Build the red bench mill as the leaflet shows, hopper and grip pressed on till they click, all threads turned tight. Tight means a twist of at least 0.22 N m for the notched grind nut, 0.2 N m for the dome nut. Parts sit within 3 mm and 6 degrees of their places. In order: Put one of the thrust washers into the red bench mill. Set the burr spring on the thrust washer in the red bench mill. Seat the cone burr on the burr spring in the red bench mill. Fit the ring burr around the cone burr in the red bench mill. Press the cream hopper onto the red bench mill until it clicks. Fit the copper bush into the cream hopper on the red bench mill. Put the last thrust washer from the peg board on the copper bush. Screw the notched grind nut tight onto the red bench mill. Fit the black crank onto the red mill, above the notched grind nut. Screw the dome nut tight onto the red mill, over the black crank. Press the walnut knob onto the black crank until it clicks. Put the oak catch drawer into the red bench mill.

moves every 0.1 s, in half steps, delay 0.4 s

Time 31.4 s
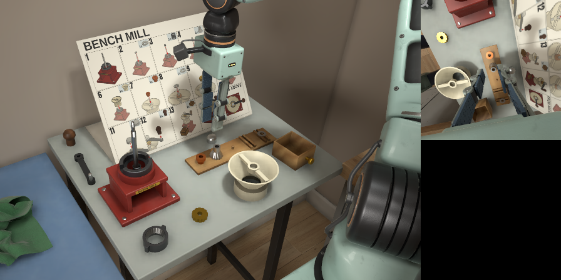C538 R508637447497600497444500583032e579535405

hold
hold
hold
R498506499
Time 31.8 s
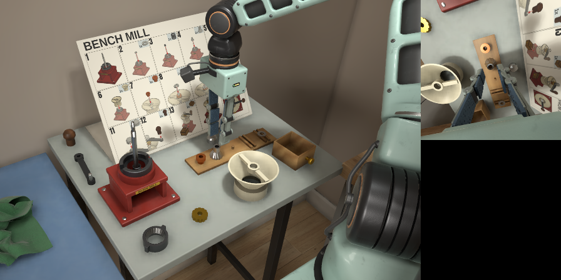C538 R511648450500600500444500583032e578539408

R499514497
R499524497
R499528497
R498524499
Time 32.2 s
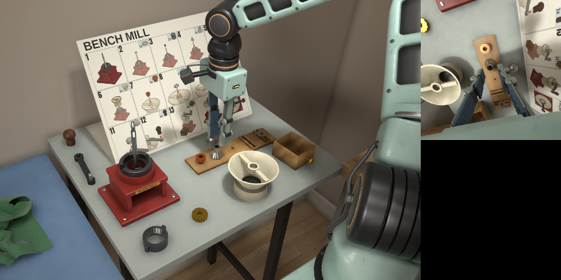C538 R511649450500600500444500583032e578539409

R498518499
hold
hold
R502500501
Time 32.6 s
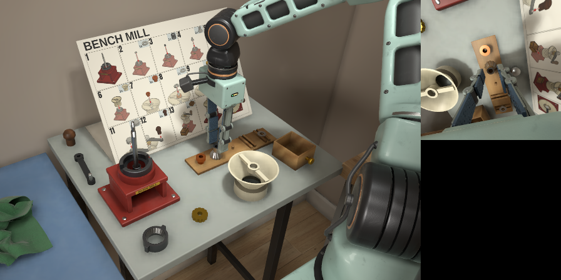C538 R511654449500600500444500583032e578541410

hold
hold
hold
R500500500500500500481
